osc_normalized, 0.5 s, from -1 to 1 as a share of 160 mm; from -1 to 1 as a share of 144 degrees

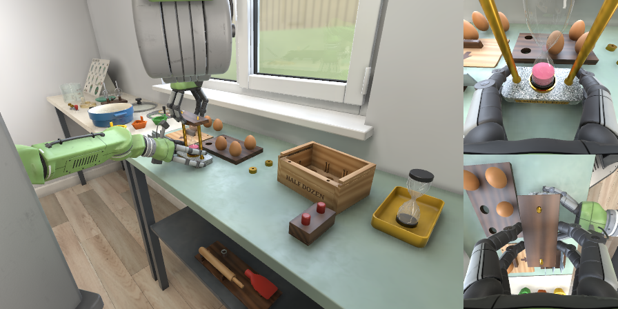R 540 29 157, 0 0 -100, -83 56 0, 51, tips 18 -34 146, 18 33 146, -18 33 146, -18 -34 146. L 533 39 30, 77 -48 -42, -52 -85 0, 102, tips 18 63 149, 18 -55 151, -18 -72 146, -18 79 143. Base. Camera -190 -322 390, 87 25 -43, 26 -96 -4

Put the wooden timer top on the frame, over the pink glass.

[0.000, 0.000, 0.000, 0.000, 0.000, 0.000, 0.05, 0.000, -0.090, 0.012, 0.000, 0.118, 0.018, 0.000, 0.125, 0.020, 0.000, -0.124, 0.019, 0.000, 0.000, 0.000, 0.000, 0.000, 0.000, -0.38, 0.000, 0.000, 0.000, 0.000, 0.000, 0.000, 0.000, 0.000, 0.000, 0.000, 0.000, 0.000, 0.000, 0.000, 0.000]
